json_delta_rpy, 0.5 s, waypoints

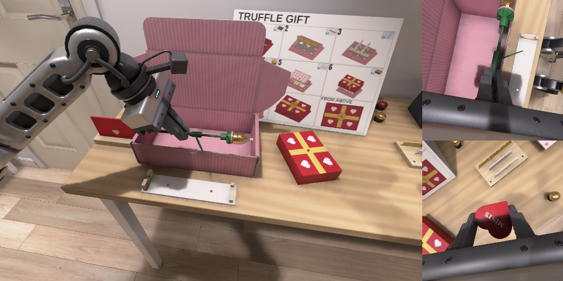R 416 -385 935, 47 -22 -85, -43 -90 0, 53. L 418 123 915, 20 -44 -88, -98 -2 -21, 5. Base. Head 9 45. Camera 120 13 1198, 70 11 -70, 16 -99 0

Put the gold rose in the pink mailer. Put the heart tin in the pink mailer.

{"right": {"position": {"x": -1.4, "y": 124.4, "z": 10.2}, "rotation": {"roll": 0.1, "pitch": 0.0, "yaw": 19.0}, "grip": 0.39}, "left": {"position": {"x": 61.7, "y": 5.6, "z": -59.3}, "rotation": {"roll": -1.6, "pitch": 6.2, "yaw": -0.3}, "grip": 0.06}, "head": {"pan": -0.1, "tilt": 0.0}}
